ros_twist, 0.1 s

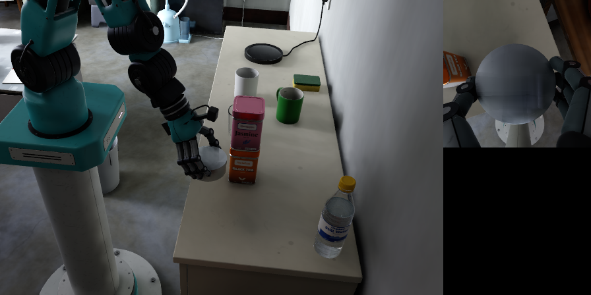R 431 -171 183, 52 -15 -84, -29 -96 -1, 80, tips 0 -50 122, 19 41 123, 0 45 123, -19 40 123. Camera 508 -861 784, -5 77 -63, 99 10 4

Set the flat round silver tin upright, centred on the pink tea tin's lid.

twist: {linear: {x: 0.040, y: 0.089, z: 0.200}, angular: {x: -0.01, y: 0.00, z: 0.22}}
gripper: {position: 0.065}
thumb: {thumb_x: 0.000, thumb_y: 0.000, thumb_z: 0.000}
index: {index_x: 0.000, index_y: 0.000, index_z: 0.000}
middle: {middle_x: 0.000, middle_y: 0.000, middle_z: 0.000}
ring: {ring_x: 0.000, ring_y: 0.000, ring_z: 0.000}
